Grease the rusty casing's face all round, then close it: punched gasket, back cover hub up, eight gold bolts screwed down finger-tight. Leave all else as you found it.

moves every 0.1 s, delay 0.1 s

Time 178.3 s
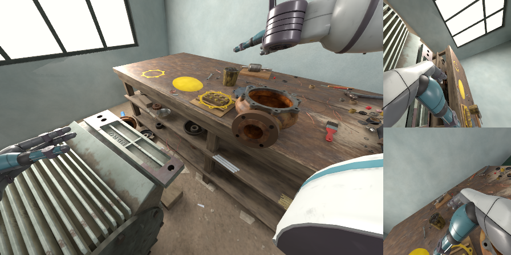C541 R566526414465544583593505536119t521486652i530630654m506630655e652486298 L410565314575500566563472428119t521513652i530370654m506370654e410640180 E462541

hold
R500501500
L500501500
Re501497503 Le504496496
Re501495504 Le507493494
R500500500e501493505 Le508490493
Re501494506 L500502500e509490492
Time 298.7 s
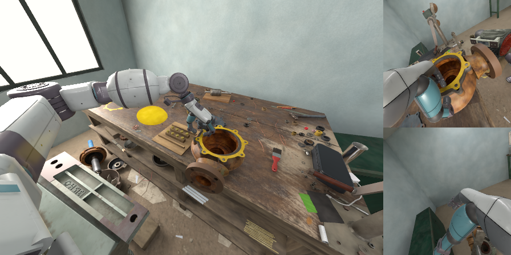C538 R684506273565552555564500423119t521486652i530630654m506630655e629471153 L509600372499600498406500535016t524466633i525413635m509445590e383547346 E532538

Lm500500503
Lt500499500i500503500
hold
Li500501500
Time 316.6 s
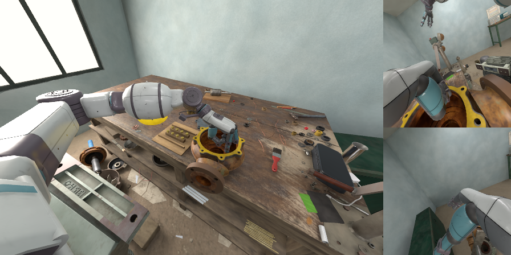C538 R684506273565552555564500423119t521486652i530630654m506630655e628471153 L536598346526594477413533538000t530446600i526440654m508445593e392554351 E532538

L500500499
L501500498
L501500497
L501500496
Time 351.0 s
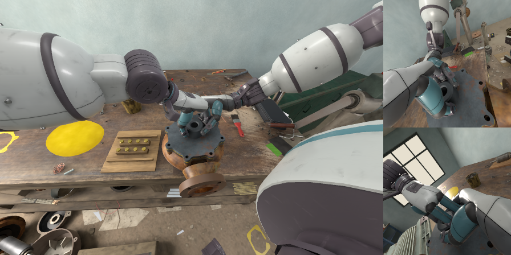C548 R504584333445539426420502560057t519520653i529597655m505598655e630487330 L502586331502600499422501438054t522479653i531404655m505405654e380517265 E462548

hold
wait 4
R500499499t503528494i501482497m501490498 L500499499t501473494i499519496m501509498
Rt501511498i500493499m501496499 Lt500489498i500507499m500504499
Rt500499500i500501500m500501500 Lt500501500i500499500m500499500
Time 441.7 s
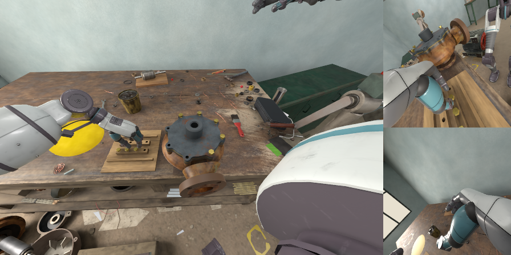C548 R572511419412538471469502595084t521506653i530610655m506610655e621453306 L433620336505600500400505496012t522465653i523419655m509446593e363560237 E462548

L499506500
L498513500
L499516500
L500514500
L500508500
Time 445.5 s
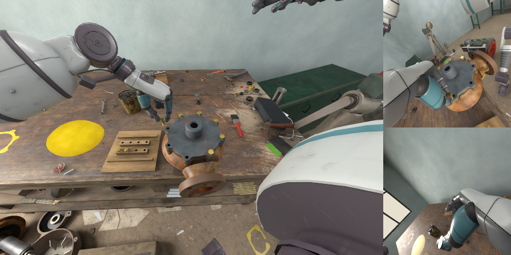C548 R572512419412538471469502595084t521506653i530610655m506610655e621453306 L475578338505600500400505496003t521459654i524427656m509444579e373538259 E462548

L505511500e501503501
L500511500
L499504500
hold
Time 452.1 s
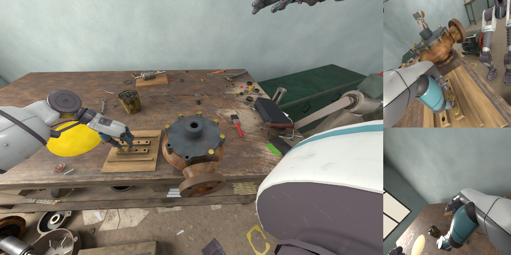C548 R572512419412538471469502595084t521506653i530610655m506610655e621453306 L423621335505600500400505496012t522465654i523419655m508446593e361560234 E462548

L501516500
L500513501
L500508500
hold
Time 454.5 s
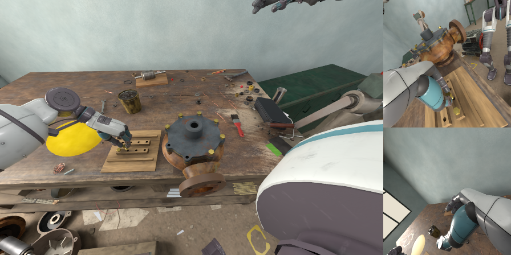C548 R572512419412538471469502595084t521506653i530610655m506610655e621453306 L423616335505600500400505496002t521458653i524427654m509446583e361557234 E462548

L514461494m500500496e497482501
L526459490e497480501
L537464485t503488497m500499498e498482501
L544472482e500487503
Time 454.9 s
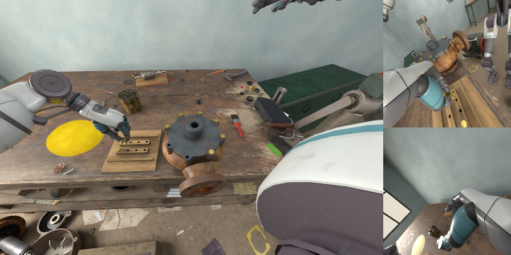C548 R572511419412538471469502595084t521506653i530610655m506610655e621453306 L432600331505600500400505496002t521458653i524426654m509446579e360550234 E462548

L546475481e501488505
L547477481e502489507
L547478481e503489509
L548478481e504489511
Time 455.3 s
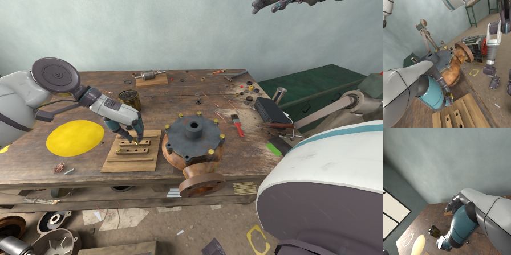C548 R572512419412538471469502595084t521506653i530610655m506610655e621453306 L451591324504600500400504496002t521459653i524427654m509445579e360545237 E462548

L548477480e506488514
L548477480e506486514
L548478481e508485517
L547478481e509484518
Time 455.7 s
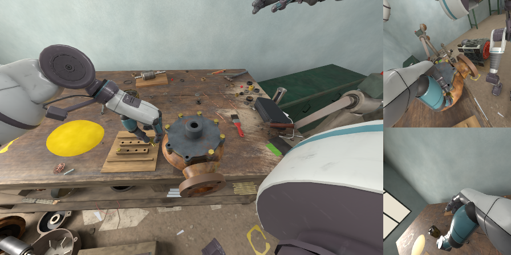C548 R572512419412538471469502595084t521506653i530610655m506610655e621453306 L471582316504600500400504496002t521459653i524427654m509445579e363539243 E462548

L548479481e511484521
L544482482e511485520
L539488484500500499500e512486519
L530496487
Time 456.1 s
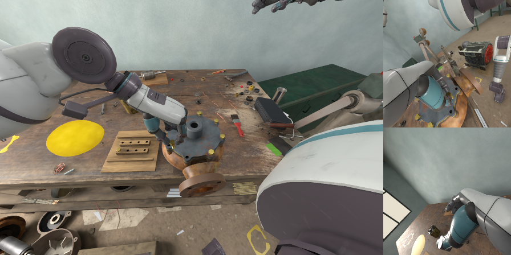C548 R572512419412538471469502595084t521506653i530610655m506610655e621453306 L489574309504600500400504496002t521459653i524427654m509445579e368532251 E462548

L521506491
L513516494
L505520498
L501516500
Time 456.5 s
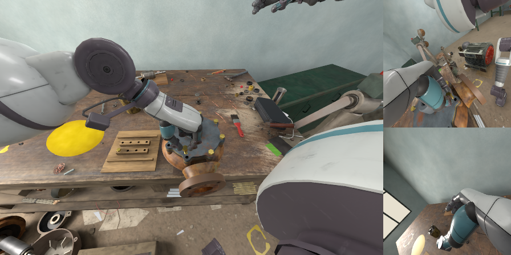C548 R572512419412538471469502595084t521506653i530610655m506610655e621453306 L495579306505600500400505496002t521459653i524427654m509445579e370533255 E462548

L500509500
L500502500
hold
hold
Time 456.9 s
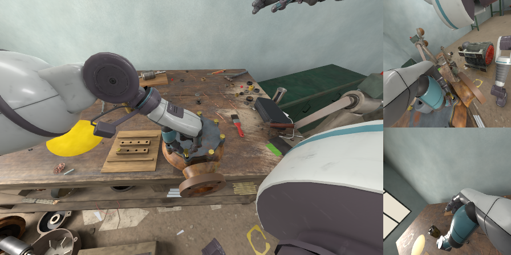C548 R572512419412538471469502595084t521506653i530610655m506610655e621453306 L495581306505600500400505496002t521459653i524427654m509445579e370535254 E462548

hold
hold
L501503500502500501500
L503506500503500503500
L503508499e502495503
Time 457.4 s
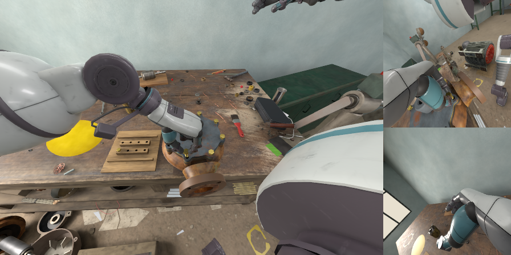C548 R572512419412538471469502595084t521506653i530610655m506610655e621453306 L496583306503600502400503496002t521459653i524427654m509445579e370535255 E462548

L502507500e500499501
L500505500e500501500
hold
hold
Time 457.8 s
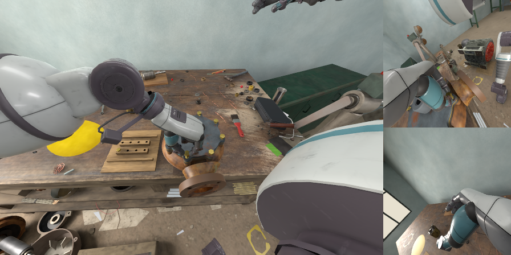C548 R572511419412538471469502595084t521506653i530610655m506610655e621453306 L496584306502600502400502496002t521459653i524427654m509445579e370534255 E462548

hold
hold
L500504500
L500508500
L500509500
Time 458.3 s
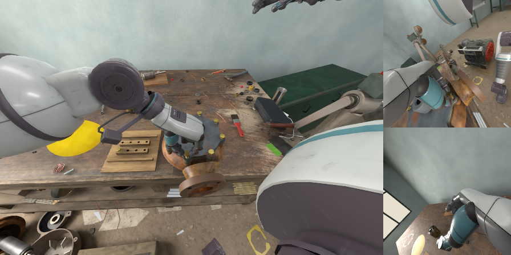C548 R572511419412538471469502595084t521506653i530610655m506610655e621453306 L496585306502600502400502496002t521459653i524427654m509445579e370535255 E462548

L500507500
L500504500
hold
hold
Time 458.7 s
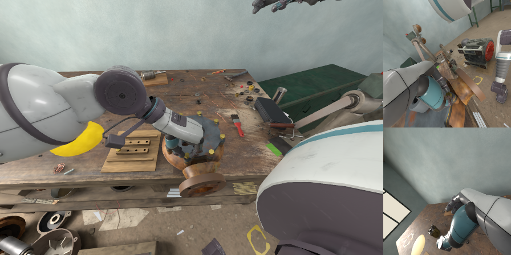C548 R572511419412538471469502595084t521506653i530610655m506610655e621453306 L496588306502600502400502496002t521458653i524426654m509445579e370536255 E462548

Lt502490497i501509497m500499500
Lt501497499i501503499
Lt500501500i500499500m500501500
Lm500501500
Lt500501500
Lt500501500i500499500
Lt500503500i499497500
Lt500505500i499495500m500500502
Lm500500505
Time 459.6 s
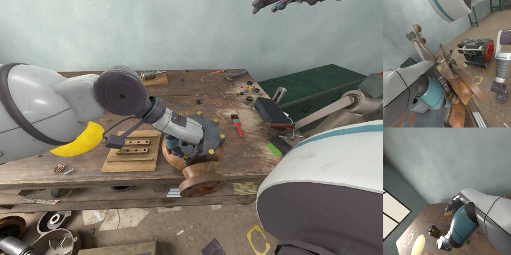C548 R572511419412538471469502595084t521506653i530610655m506610655e621453306 L496588306502600502400502496007t521462653i524423655m509446579e370536255 E462548

Lt501502500m500500510
hold
L500497500
L500493500m500500503
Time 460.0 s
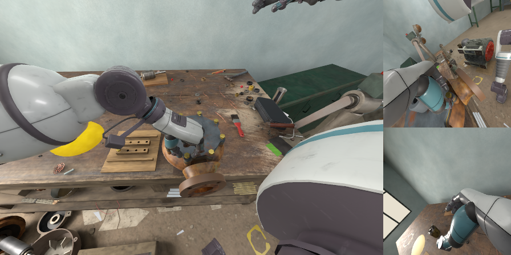C548 R572511419412538471469502595084t521506653i530610655m506610655e621453306 L496588306502600502400502496012t521465653i523419655m509446588e370536255 E462548

L500487500m500500503
L499482501e499490499
L493483503m500500502e498490496
L484489506e495495491
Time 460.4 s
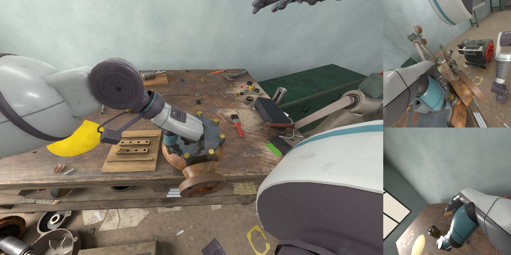C548 R572511419412538471469502595084t521506653i530610655m506610655e621453306 L496582307502600502400502496012t521465653i523419655m509446592e370533255 E462548

L469497511m500500501e487505481
L456504515e484512475
L449508518499500499500e484515473
L447508518e486513474
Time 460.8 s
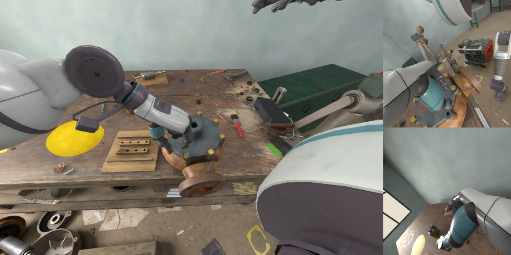C548 R572511419412538471469502595084t521506653i530610655m506610655e621453306 L482581311503600502400503496012t521465653i523419655m509446593e364536245 E462548

L447508519499500500500e488511476
L448508519e491509480
L449507519e492507482
L449508519499500501500e494507486
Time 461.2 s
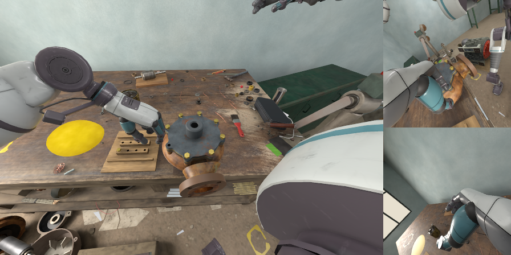C548 R572512419412538471469502595084t521506653i530610655m506610655e621453306 L461585319504600502400504496012t521465653i523419655m509446593e360541236 E462548

L448508518e495506488
L448508519499500500500e496505490
L448508519e497505492
L448509519e499504496
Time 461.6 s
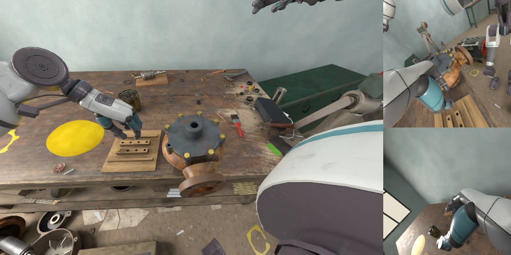C548 R572512419412538471469502595084t521506653i530610655m506610655e621453306 L440588326505600501400505496012t521465653i523419655m509446593e358544232 E462548

L450513518499500501500e500505499
L454517517e501507501
L462524514e501509501
L472528511500500501500
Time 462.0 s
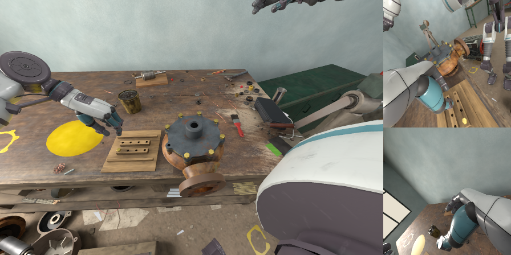C548 R572512419412538471469502595084t521506653i530610655m506610655e621453306 L420594332506600500400506496012t521465653i523419655m509446593e358547231 E462548

L483534507
L491536504
L497539501e502516499
L499538500e502514500
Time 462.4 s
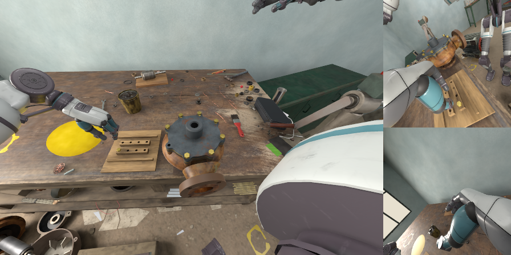C548 R572512419412538471469502595084t521506653i530610655m506610655e621453306 L413607335505600500400505496012t521465653i523419655m509446593e359554231 E462548

L500533500e502513500
L500526500e502512500
L500514500
L500505500
